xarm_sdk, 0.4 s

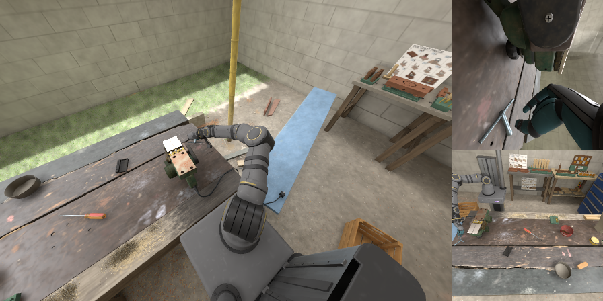R 637 -138 860, 52 -30 -80, 56 83 5, 9, tips 13 24 104, 13 54 106, 5 37 63. Base. Head -38 52. Camera -1 111 1559, 49 -39 -78, -62 -78 0
arm.set_servo_cartesian([637.0, -138.2, 860.3, 176.1, 36.6, 143.5])
arm.set_gripper_position(94)
arm.move_thumb(12.9, 24.2, 104.1)
arm.move_index(12.6, 54.5, 105.6)
arm.move_middle(5.2, 36.9, 62.7)
base.move(0.0, 0.0, 0.0)
head.move(-38.3, 51.5)

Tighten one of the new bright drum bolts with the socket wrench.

arm.set_servo_cartesian([660.9, -150.9, 823.1, 176.1, 37.1, 143.5])
arm.set_gripper_position(93)
arm.move_thumb(13.0, 24.2, 104.6)
arm.move_index(12.0, 54.2, 105.3)
arm.move_middle(5.1, 36.9, 62.9)
base.move(0.0, -0.2, 0.0)
head.move(-38.2, 51.5)
